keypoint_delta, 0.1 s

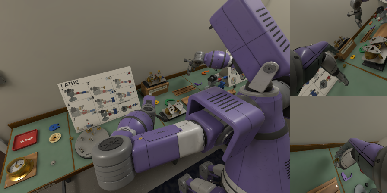R 360 624 982, -8 100 4, 27 -1 96, 10, tips 14 33 124, 24 58 126, 7 58 125, -10 43 55. L 32 593 572, -2 89 46, -10 45 -89, 96, tips 15 12 123, 24 -105 124, 6 -106 125, -10 -40 66. Base. Camera 713, 0 67 74, 100 0 0

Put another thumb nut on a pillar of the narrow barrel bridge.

R479487451508501504494501485t502508498i499495498m500497499r500500500 L500500500t500500500i500500500m499500500r500500500 B500500500
